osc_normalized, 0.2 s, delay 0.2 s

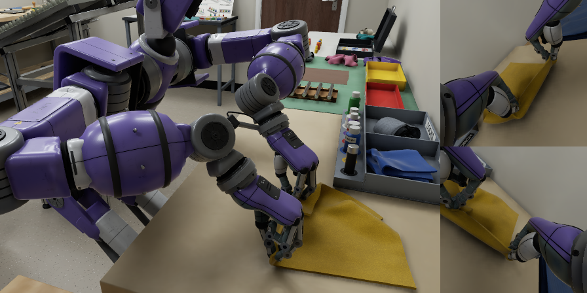R 482 -319 38, 8 -8 -99, 99 8 7, 0, tips 14 40 125, 21 51 126, 7 50 126, -10 43 56. L 481 -157 37, 6 -3 -100, -90 42 -7, 0, tips 15 -41 123, 18 -50 125, 2 -50 124, -10 -43 56. Base. Camera 544 -778 455, -30 84 -45, 94 33 0

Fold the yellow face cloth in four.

[0.000, 0.000, 0.000, 0.000, 0.000, 0.000, 0.99, 0.000, 0.000, 0.000, 0.000, 0.000, 0.000, 0.000, 0.000, 0.000, 0.000, 0.000, 0.000, 0.000, 0.000, 0.000, 0.000, 0.000, 0.000, 0.08, -0.005, 0.120, 0.013, 0.009, -0.110, 0.005, 0.011, -0.090, 0.005, 0.000, 0.008, 0.028, 0.000, 0.000, 0.000]
